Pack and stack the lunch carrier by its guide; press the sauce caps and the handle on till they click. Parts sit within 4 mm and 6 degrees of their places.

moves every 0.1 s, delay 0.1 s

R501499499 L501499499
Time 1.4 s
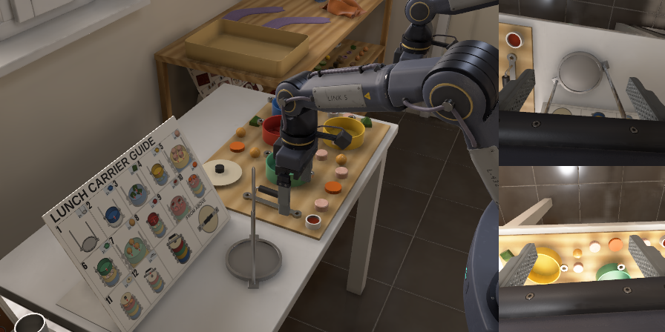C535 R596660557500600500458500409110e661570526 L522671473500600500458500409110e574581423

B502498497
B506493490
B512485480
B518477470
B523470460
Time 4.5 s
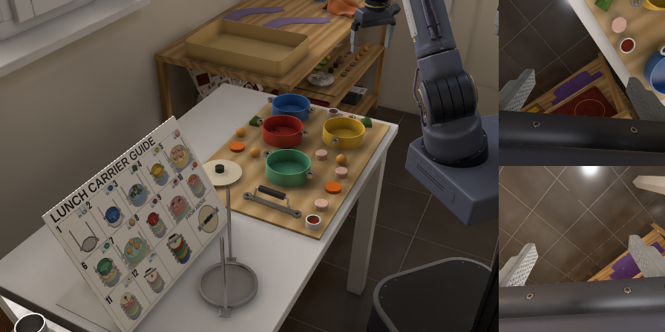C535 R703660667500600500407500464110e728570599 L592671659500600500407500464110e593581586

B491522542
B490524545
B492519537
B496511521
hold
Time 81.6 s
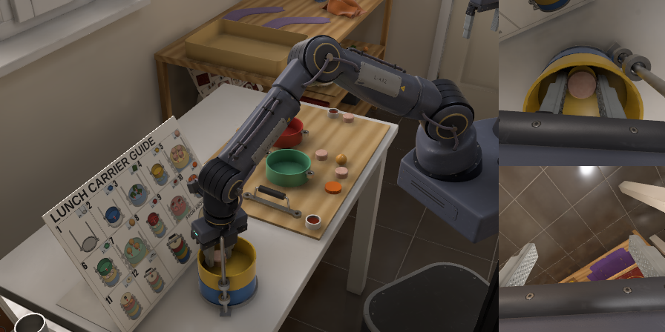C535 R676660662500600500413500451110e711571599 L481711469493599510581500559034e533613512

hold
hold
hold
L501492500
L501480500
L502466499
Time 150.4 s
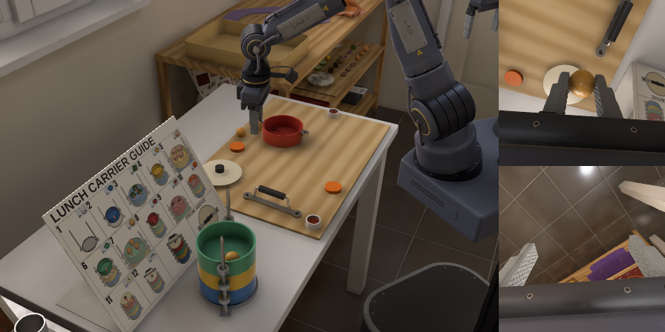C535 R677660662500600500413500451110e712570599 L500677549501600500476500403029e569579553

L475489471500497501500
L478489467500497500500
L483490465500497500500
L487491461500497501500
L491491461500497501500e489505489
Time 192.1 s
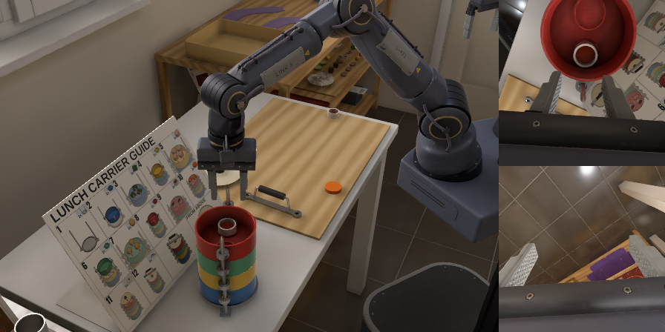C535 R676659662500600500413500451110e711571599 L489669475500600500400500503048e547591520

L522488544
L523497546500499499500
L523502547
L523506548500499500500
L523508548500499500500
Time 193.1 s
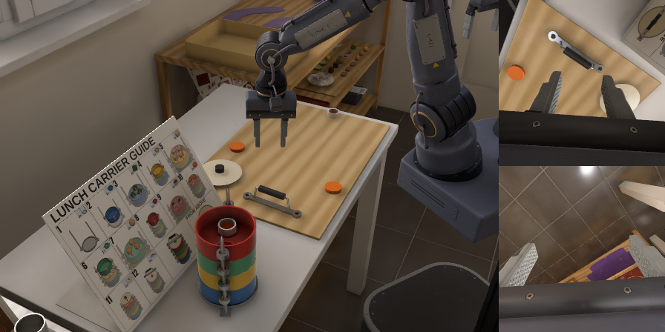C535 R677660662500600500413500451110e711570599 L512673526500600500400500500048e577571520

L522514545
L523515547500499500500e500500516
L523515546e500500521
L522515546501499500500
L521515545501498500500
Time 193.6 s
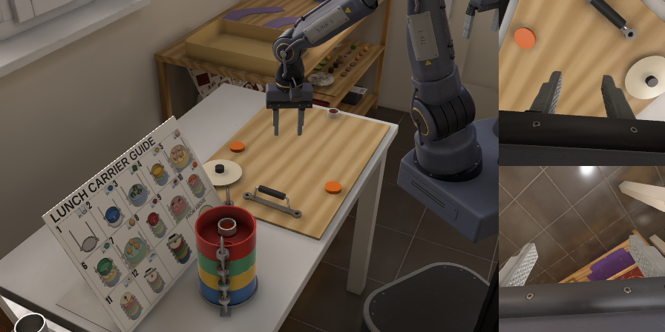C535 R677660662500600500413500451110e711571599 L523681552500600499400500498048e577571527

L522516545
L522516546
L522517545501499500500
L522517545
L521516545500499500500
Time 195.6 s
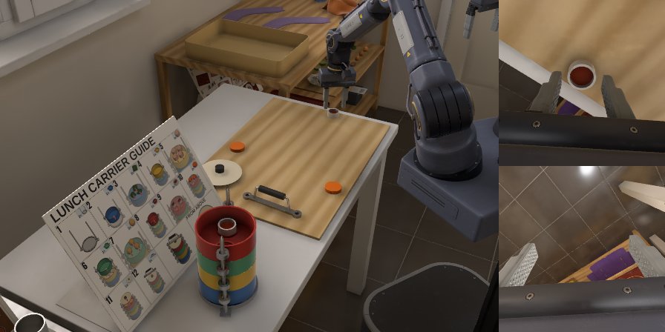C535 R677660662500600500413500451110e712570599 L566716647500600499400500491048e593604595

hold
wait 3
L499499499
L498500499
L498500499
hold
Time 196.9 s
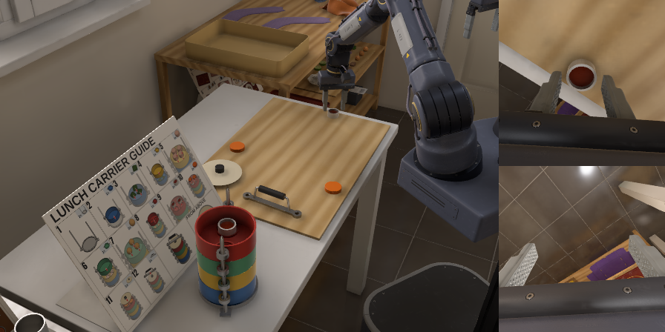C535 R677660662500600500413500451110e712570599 L566719648500600500400500491048e592607597

L500506499
hold
L500499499
hold
L500499499500500500485
hold
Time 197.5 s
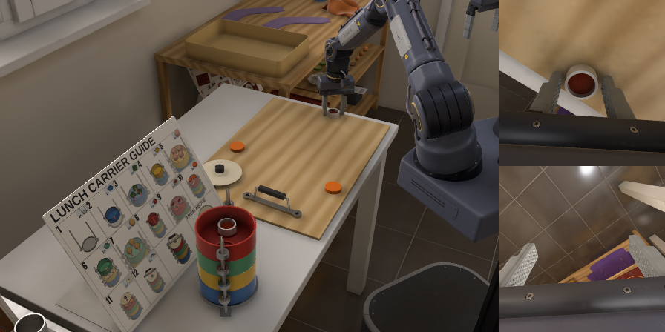C535 R677660662500600500413500451110e712570599 L566723648500600500400500490048e592609598

hold
hold
hold
hold
L500497499
L500486498500500500494
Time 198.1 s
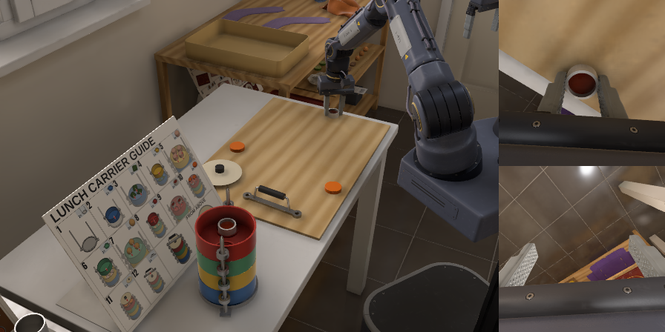C535 R677660662500600500413500451110e712570599 L566723648500600500400500490037e592609598

L499474496e504485491
L495464486e503475484
L490460475e499468477
L485462466500501500500e494467472
L483469460e492470470
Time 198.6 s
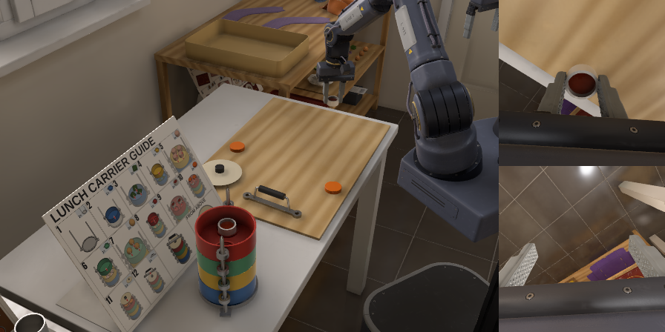C535 R677660662500600500413500451110e712570599 L563706640500600501400500490037e592597590

L482473456499501499500e491472468
L481476454
L480479454500501500500
L480481453
L480483452499501500500
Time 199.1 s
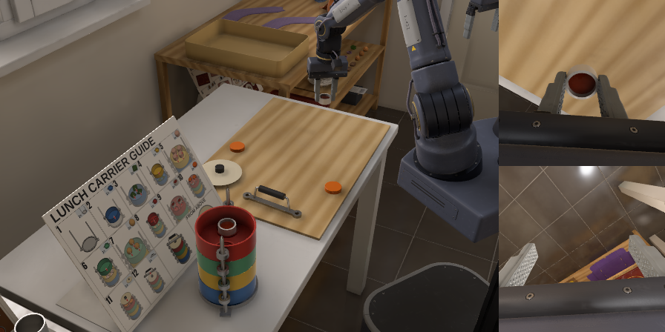C535 R677660662500600500413500451110e712570599 L553693616500600501400501492037e588582571

L480484451499502500500
L480485451
L480486452
L480487452499501500500
L480488452
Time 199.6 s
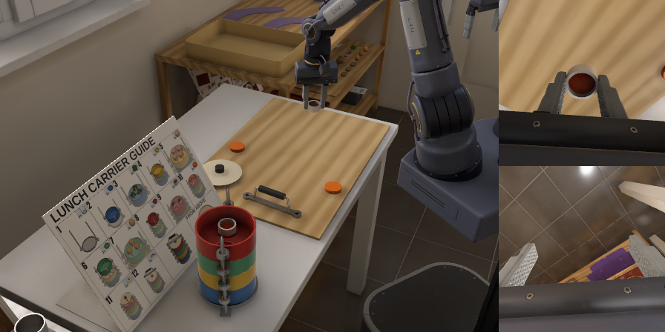C535 R677660662500600500413500451110e712570599 L542684590501600501400501494037e582573550

L479489451500501500500e497494466
L480489450500501500500
L480489451
L479490450499501500500
L480491451
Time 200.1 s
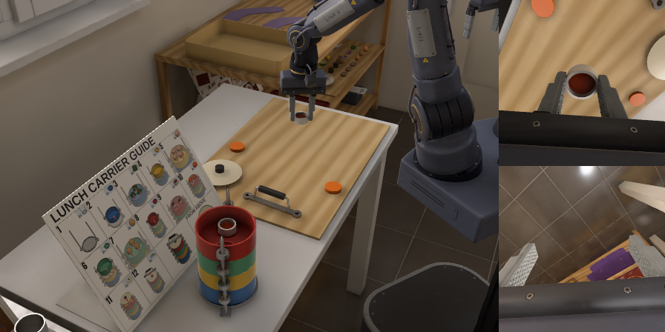C535 R677660662500600500413500451110e712571599 L531679563501600500400501496037e580570530

L480491451500501501500
L480491451500501501500
L479491451
L479492450499501500500
L480492451
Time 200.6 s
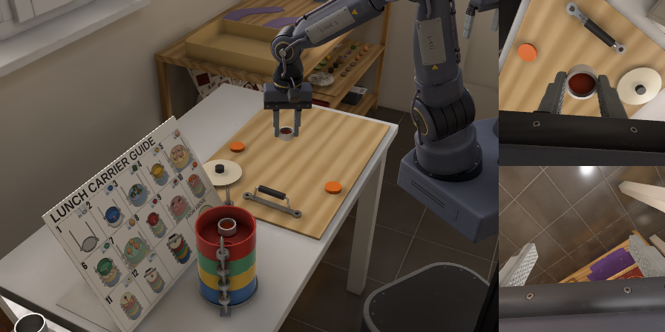C535 R677660662500600500413500451110e712571599 L519674536501600500400501498037e581570517

L480492450500501500500
L480493451
L479494451500501500500
L479494450499502501500
L480494450
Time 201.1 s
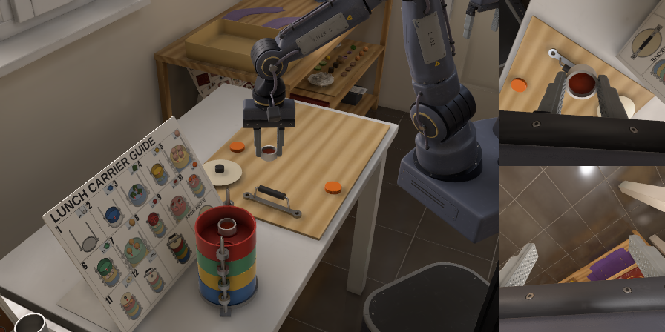C535 R677660662500600500413500451110e712571599 L508670509501600500400501500037e575572522

L480494449500501500500
L479494449500501500500
L480495451
L480495450500501501500
L480495449
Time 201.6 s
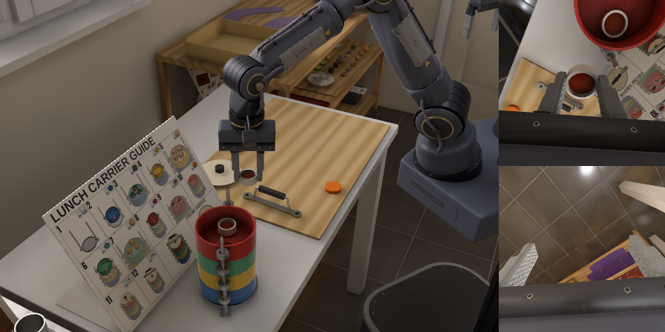C535 R676660662500600500413500451110e712571599 L497668482501600500400501502037e559581525

L481496450e468530482
L481496451
L484497460
L489498471
L495498484
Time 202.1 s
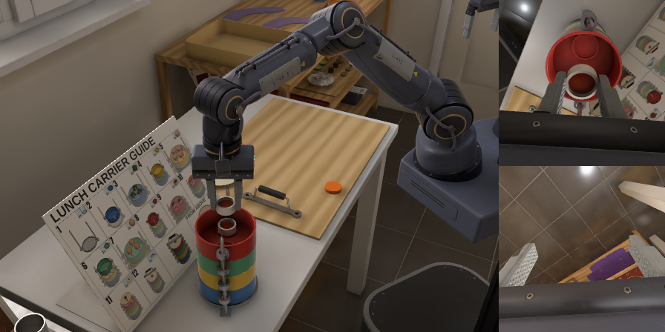C535 R676660662500600500413500451110e711570599 L487666458501600501400501503037e543597513

hold
L501499500499501500500
hold
L502499499500500500500
L502499499
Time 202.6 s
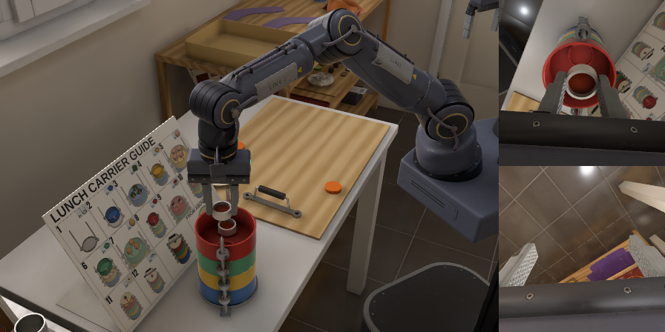C535 R676660662500600500413500451110e711570599 L486666456501600500400501504037e541600511

L502501500
L502510500
L502521500
L501530500
L501535500
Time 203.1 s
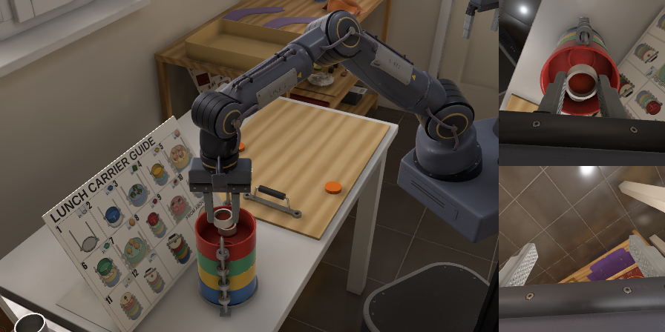C535 R676660662500600500413500451110e711570599 L486673456501600500400501503037e540601511

L501531499
L501525499e493510502
L501518500e495508503
L501513500e497506502
L502509500
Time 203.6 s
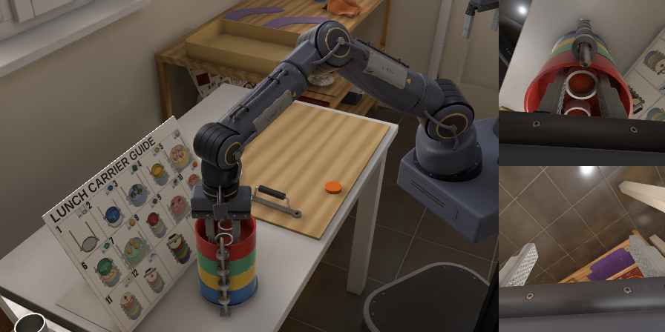C535 R676660662500600500413500451110e711570599 L486688456501600500400501504037e537606511

L502506500
L501503500
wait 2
L501500499500500500515
L501500499500500500509
hold
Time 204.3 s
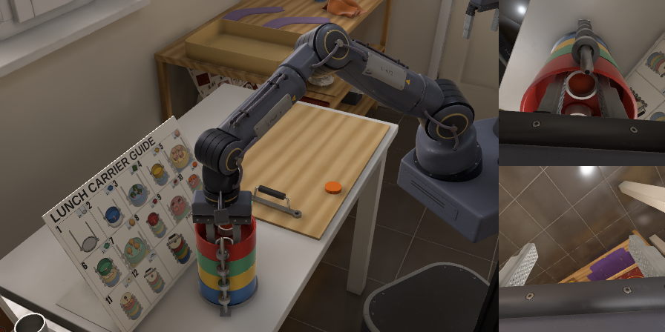C535 R676660662500600500413500451110e711571599 L486690456500600500400500504037e536607511

hold
hold
L501499500
L501492500
L501480500
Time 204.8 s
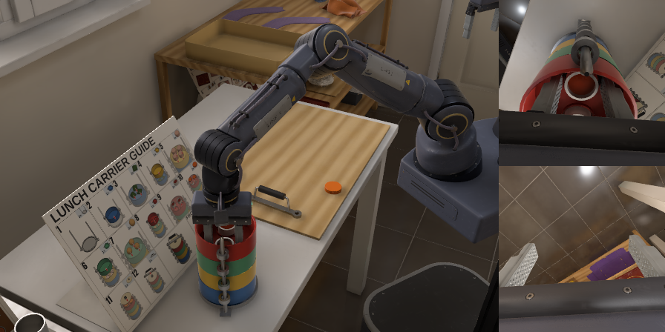C535 R676660662500600500413500451110e711571599 L486690456501600500400501503046e536608511

L502468500
L503459501
L508461508
L516475520
L524490531500499500500e521470525
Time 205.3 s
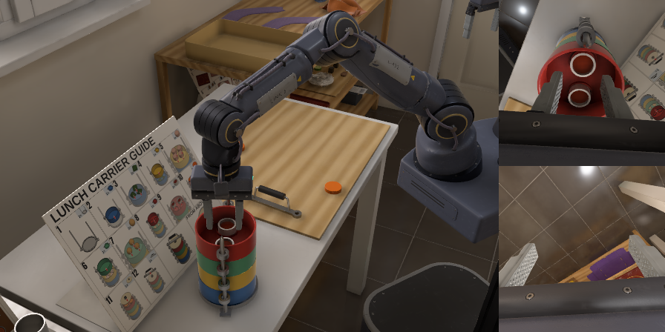C535 R676660662500600500413500451110e711571599 L487674457500600500400500503046e541600512

L530502538500498500500
L532511541500498500500
L533516543500498500500
L532518541
L533521542501498499500
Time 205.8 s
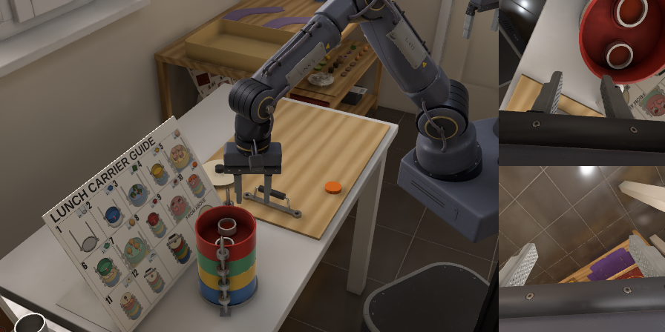C535 R676660662500600500413500451110e711570599 L502676478500600500400500500046e556583524

L532522540e523485505
L531522539500498500500e520488505
L531523540500498500500
L530523539
L530523539500498500500
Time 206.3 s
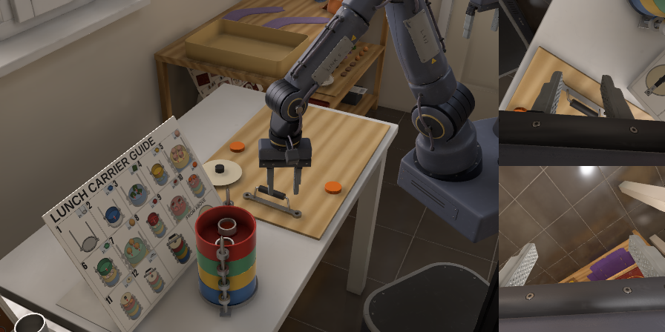C535 R677660662500600500413500451110e711570599 L519689500500600500400500497046e569575526

L531524540
L530524539501498500500
L530524539
L530524539500498499500
L530524540500498500500e492508528
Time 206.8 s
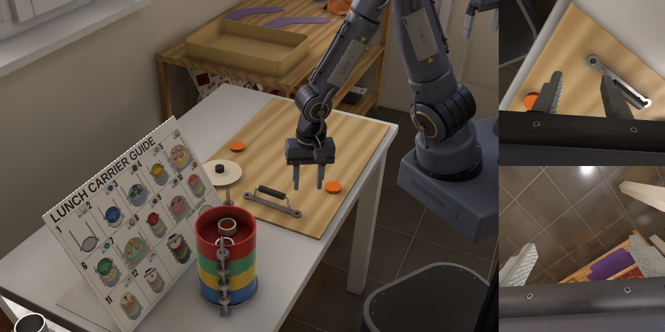C535 R677660662500600500413500451110e711570599 L535702522500600500400500494046e570574531

L530524540501498500500e491510528
L531523539
L528520534
L522516527
L514510518
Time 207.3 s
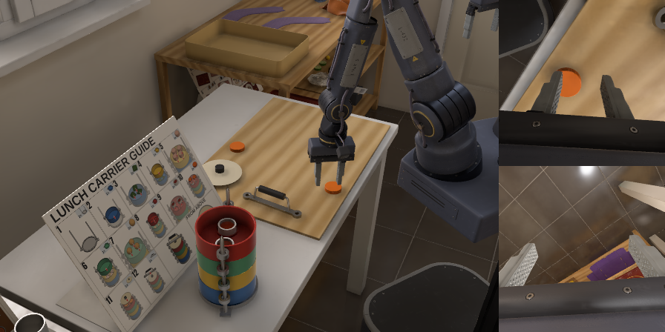C535 R677660662500600500413500451110e712570599 L551715544500600500400500491046e565580546

hold
L501500501
L500499499500499500500
hold
hold
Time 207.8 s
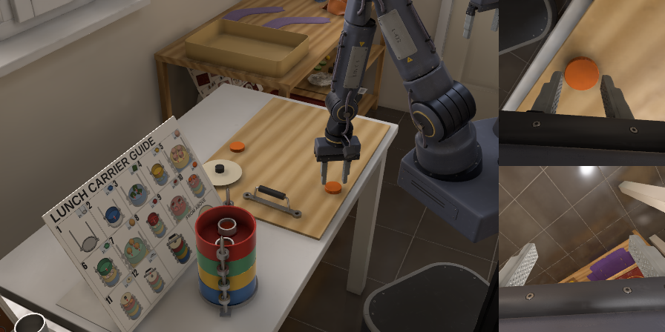C535 R677660662500600500413500451110e712570599 L554718548500600500400500490046e564581549

hold
L501500500
L501500500500501500516
L500501499
L500502499
L500503500
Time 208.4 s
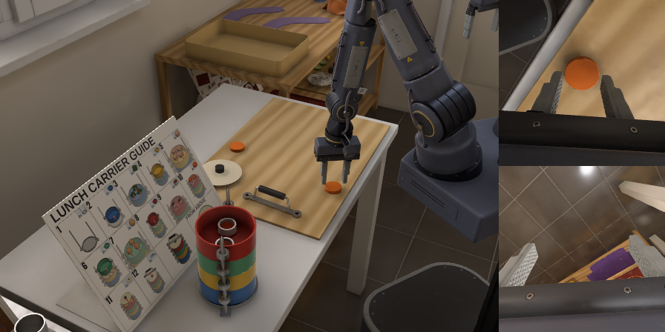C535 R677660662500600500413500451110e712570599 L554718548500600500400500491046e564582550

L501503500
L501503499
L500503499
L500504500
L501505500
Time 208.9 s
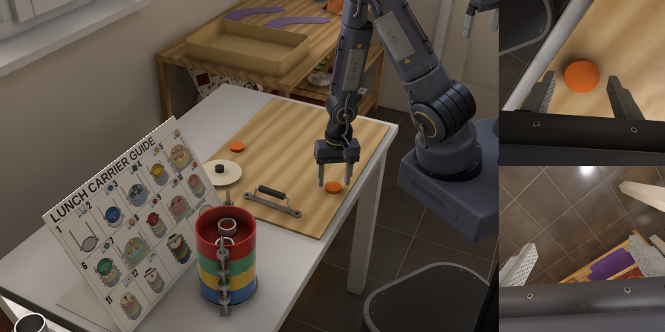C535 R677660662500600500413500451110e712570599 L554720548500600500400500491062e561583550

L501508499
L500509499
L500506499
hold
L501500500501500500500
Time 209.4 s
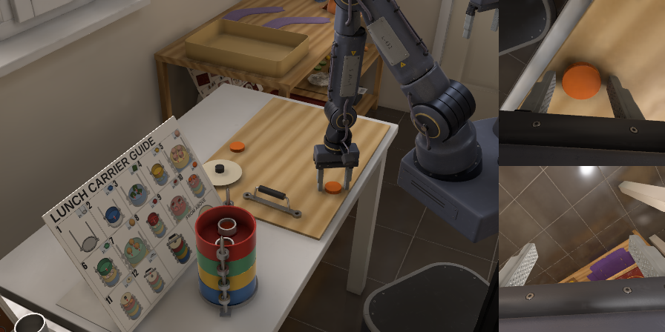C535 R677660662500600500413500451110e712570599 L554724549500600500400500491062e556587549

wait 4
L501499499
hold
L501500499
hold
hold
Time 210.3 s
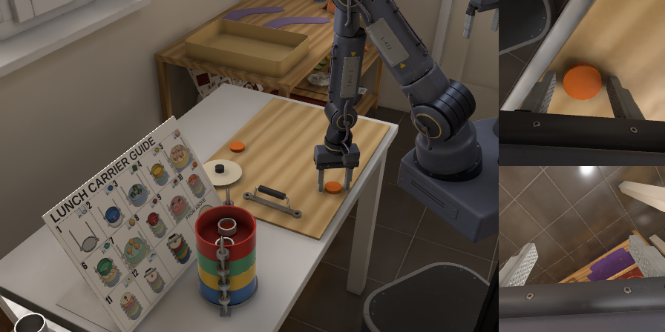C535 R677660662500600500413500451110e712570599 L554724549500600500400500491062e556587548

hold
L501499500500500500475
hold
hold
L500500499
hold
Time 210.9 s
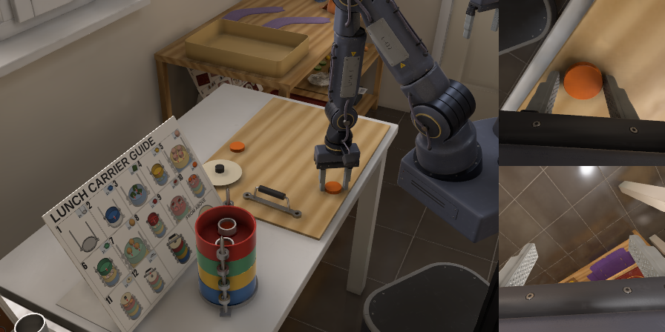C535 R677660662500600500413500451110e712570599 L555724549500600500400500491047e556587548

hold
L500493499
L500481499
L498468496
L492459491e548469490
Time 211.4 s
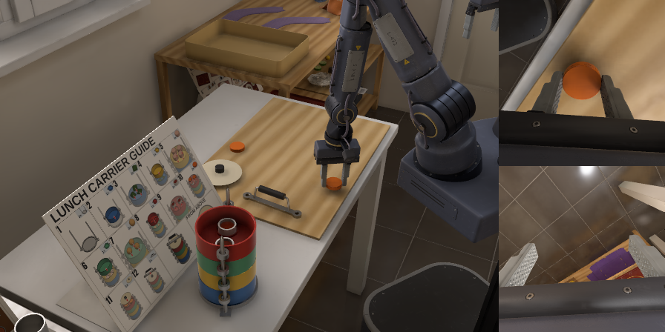C535 R676660662500600500413500451110e712570599 L554718548500600501400500491045e561583548

L486455484500501500500e546471476
L481458477499502500500e536478468
L476462472e526484464
L473466468499501500500e518490465
L472469466499502500500e512494471
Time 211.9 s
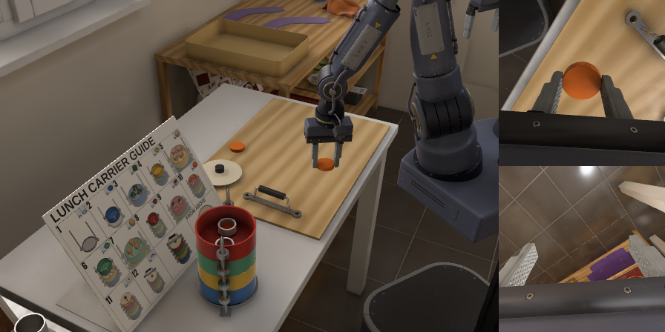C535 R677660662500600500413500451110e712571599 L545696538500600501400500493045e582570534

L470471464499502500500e507497479
L469474463499502500500
L468476463
L467477462499502501500
L468479461500502501500
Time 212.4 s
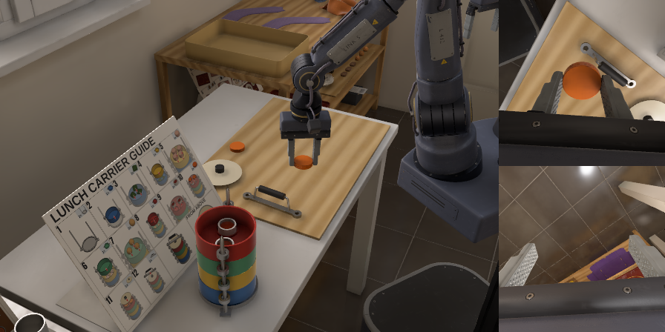C535 R677660662500600500413500451110e711571599 L528682519501600500400501496045e584569522

L468481462500502500500
L468483462500502500500
L466484461
L467486462499501501500
L467487462499502501500e484522468
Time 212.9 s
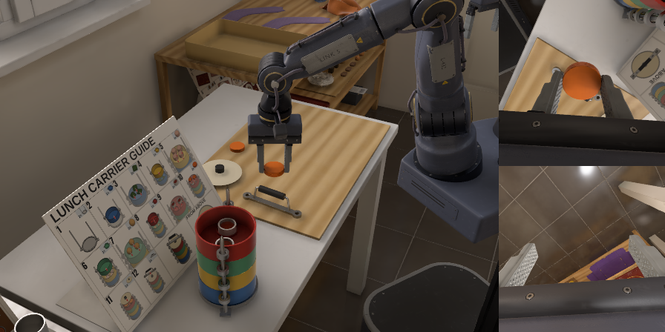C535 R677660662500600500413500451110e711571599 L510672498501600501400501500045e580576496

L467488461499502500500e481524472
L467490461500502500500e479526474
L467492462
L470495466
L478500475499501501500
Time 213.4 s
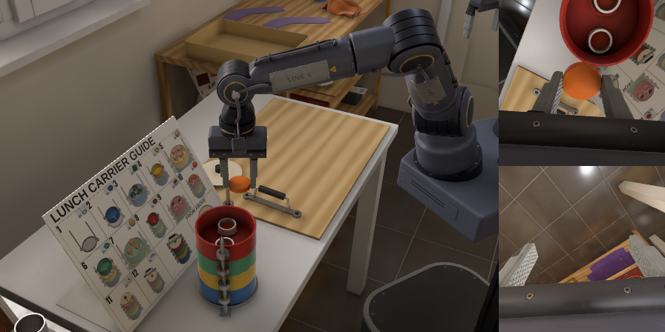C535 R676660662500600500413500451110e711570599 L492667476501600501400501503045e569590480

L486502484
L495500494
L500499499
hold
hold
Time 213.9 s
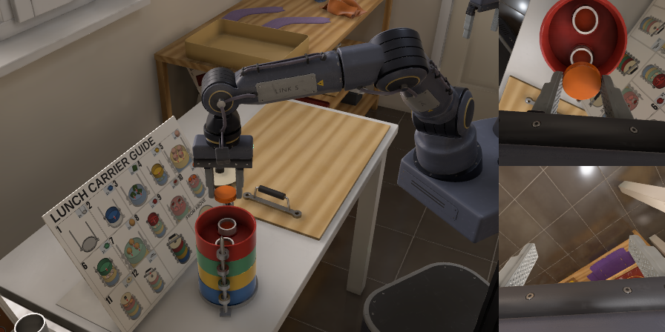C535 R676660662500600500413500451110e711570599 L487668471500600500400500504045e564597476

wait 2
L502498500
hold
L502499501
hold
L501499500
L501501500
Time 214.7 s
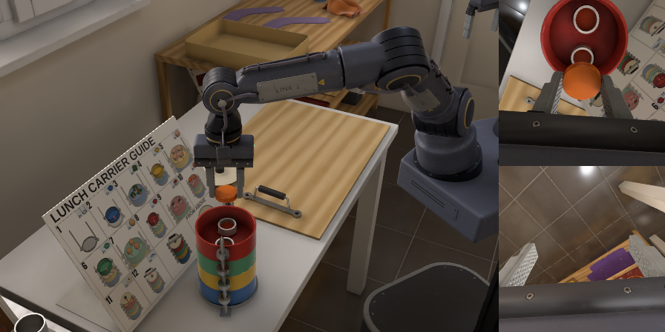C535 R676660662500600500413500451110e711570599 L487667471500600500400500503045e564596476

L501512500501500500500
L501524501
L501531500501500500500
L501533500e495511494
L501527500e496508497
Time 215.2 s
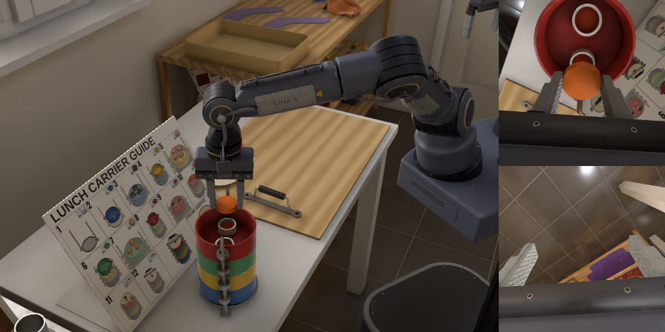C535 R676660662500600500413500451110e711570599 L487677471500600501400500503045e563600474

L501519501
L501513500
L501510500
L502508500
L502509500
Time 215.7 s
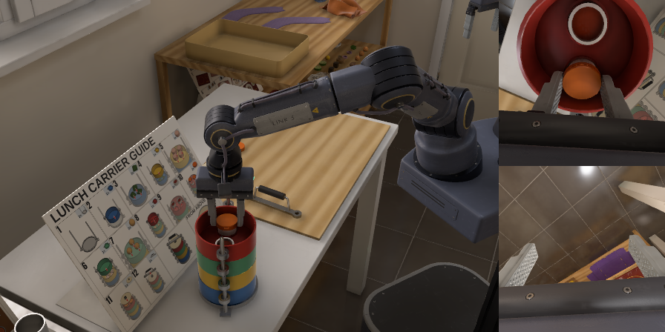C535 R677660662500600500413500451110e711570599 L487687471500600501400500504045e561604472

L502506500
L502504500
L502503500
hold
hold
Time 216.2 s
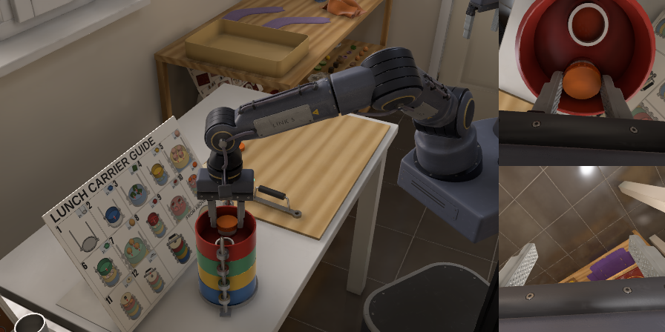C535 R677660662500600500413500451110e711571599 L487687471500600501400500503045e561604472

L502502500500500500514
hold
hold
hold
hold
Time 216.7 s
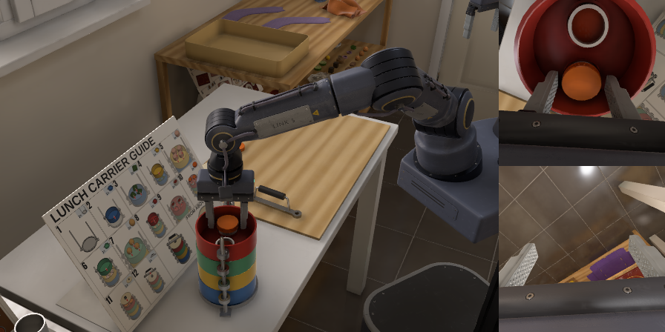C535 R676660662500600500413500451110e711571599 L487688471500600501400500503058e561604472

hold
L501494501
L501482501
L501470501
L501464504
L501467514
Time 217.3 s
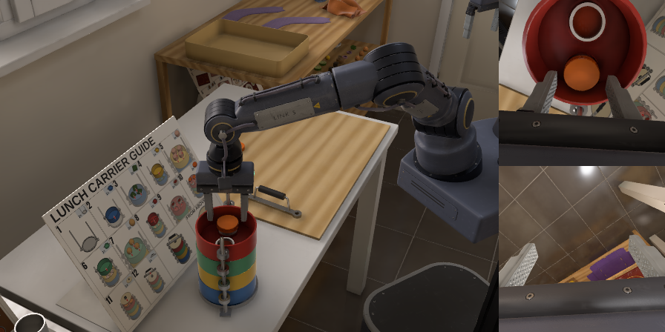C535 R676660662500600500413500451110e711571599 L487681472500600501400500503059e562601473

L502480531
L502493544500499500500e498487516
L502503550500498500500e494490517
L502510552e491495515
L502514551500499500500
